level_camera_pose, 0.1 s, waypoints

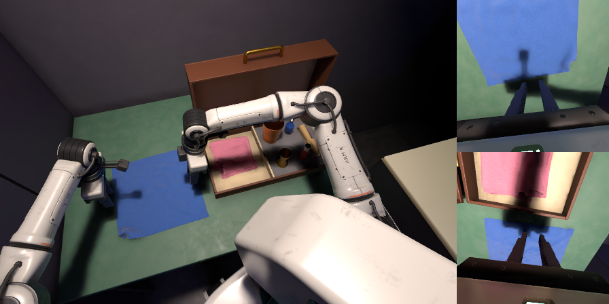R -125 700 342, -17 98 -5, 29 0 -96, 33. L -387 699 265, -16 99 -5, 29 0 -96, 33. Base. Camera 1584, 0 85 53, 100 1 0
R469675336483598495529500404033 L403675316484599495529500404033 B500500500

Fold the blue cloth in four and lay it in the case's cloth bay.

R469676336483598495528500404033 L403676316484599495527500404033
